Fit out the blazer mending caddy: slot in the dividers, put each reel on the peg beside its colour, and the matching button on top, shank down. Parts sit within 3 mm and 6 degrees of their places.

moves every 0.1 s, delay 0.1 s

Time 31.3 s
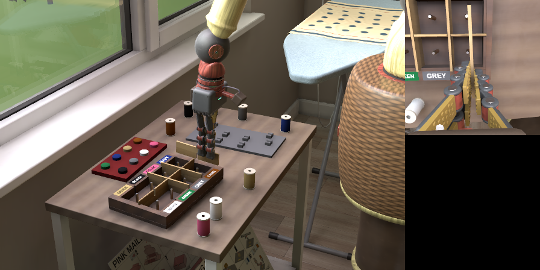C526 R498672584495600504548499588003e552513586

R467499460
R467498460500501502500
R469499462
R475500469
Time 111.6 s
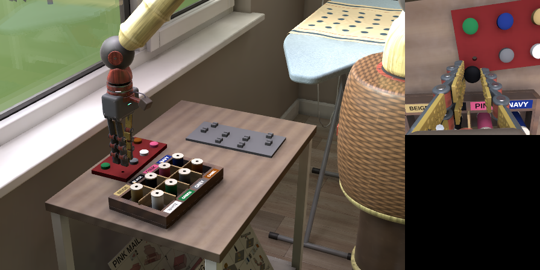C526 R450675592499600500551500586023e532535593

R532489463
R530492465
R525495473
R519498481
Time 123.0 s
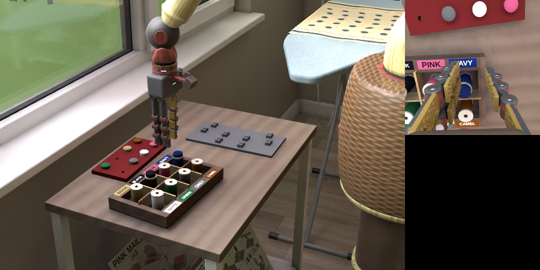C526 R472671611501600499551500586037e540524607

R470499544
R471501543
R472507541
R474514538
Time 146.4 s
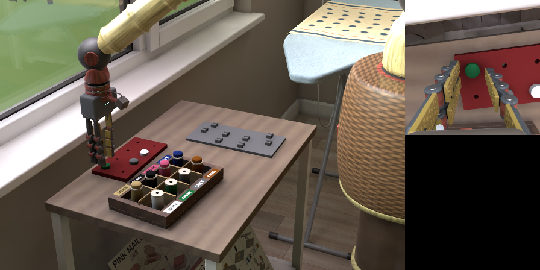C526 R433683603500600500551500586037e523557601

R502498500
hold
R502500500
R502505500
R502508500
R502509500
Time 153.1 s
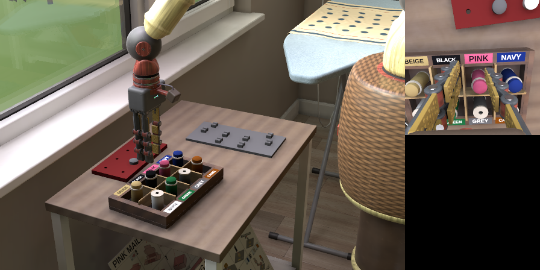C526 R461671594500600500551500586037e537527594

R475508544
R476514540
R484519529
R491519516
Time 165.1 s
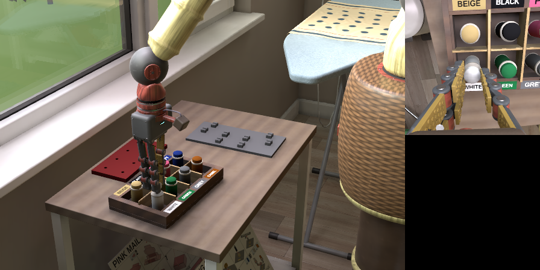C526 R472672551500600500551500586023e541526572

R502499500500500501500
R503501500
R503505500
R502507500
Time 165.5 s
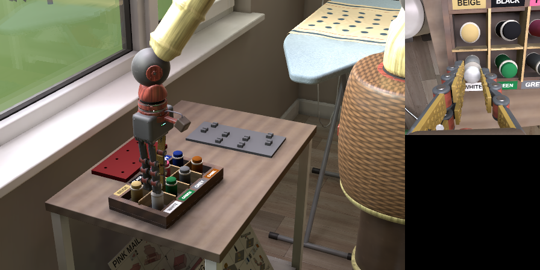C526 R472674551500600500551500586023e541527571

R501506501
R501504501
hold
hold
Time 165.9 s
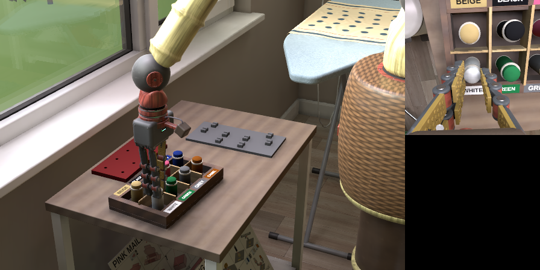C526 R472676551500600500551500586023e540529571

R501498500
hold
hold
hold
R501498500500500500514
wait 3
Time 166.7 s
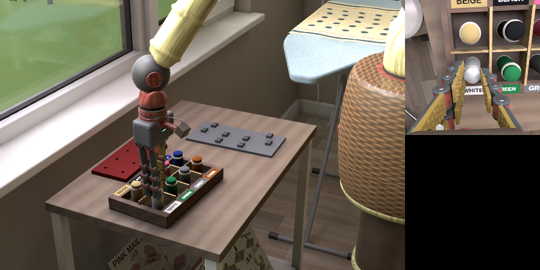C526 R472676551500600500551500586023e540529571

hold
hold
hold
hold
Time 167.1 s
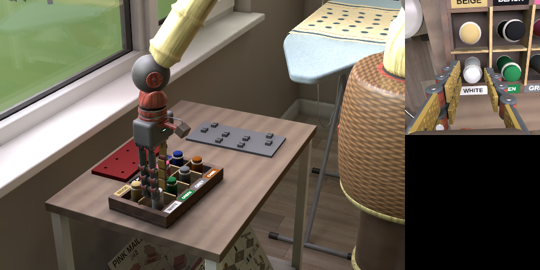C526 R472677551500600500551500586037e540529571

hold
hold
R501489501
R502478501500500500540
R504464501500500500540
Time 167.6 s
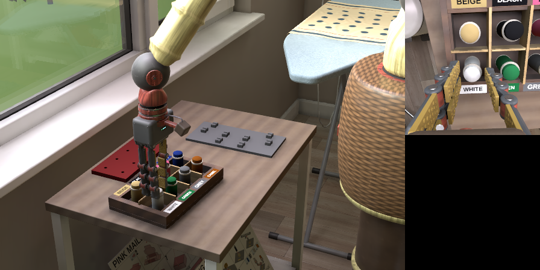C526 R472672551500600500551500586037e542526571

R510457503500500500540
R517454505500500500540
R526458508500500500540
R532465510500500500540
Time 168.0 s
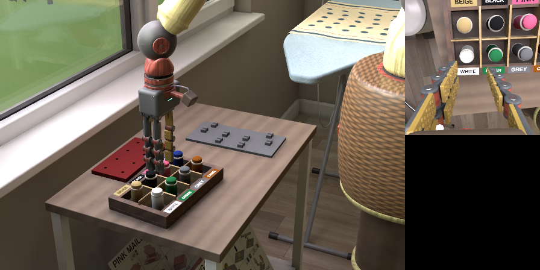C526 R479654553499600500551501586052e551510574

R535471511500500499540
R531479509500500499540
R524486507
R516491505
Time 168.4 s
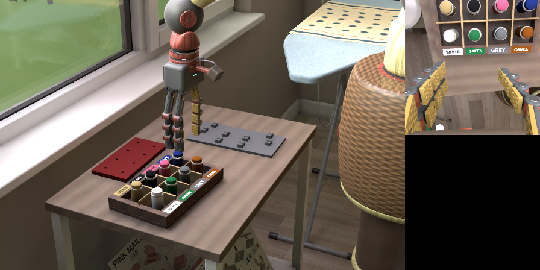C526 R492645557499600499551501586087e562500578

R509494503
R505496501
R503498501
hold
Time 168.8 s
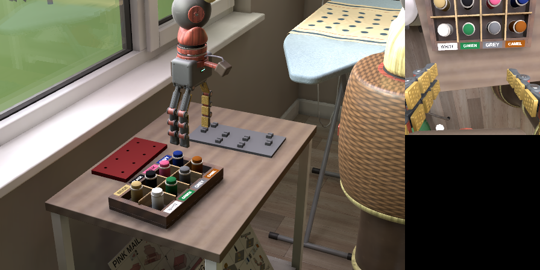C526 R494644558499600500551501586100e563498578

hold
hold
hold
hold
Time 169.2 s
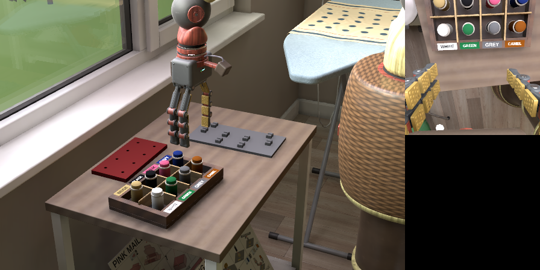C526 R494644558500600500551501586100e563498578

hold
hold
hold
hold
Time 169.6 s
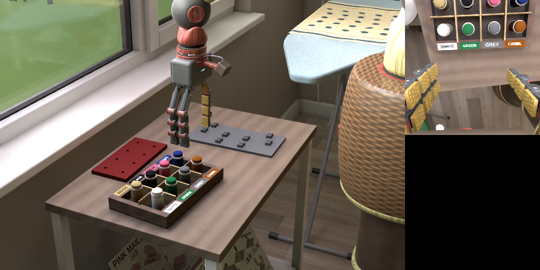C526 R494644558500600500551501586100e563498578

done
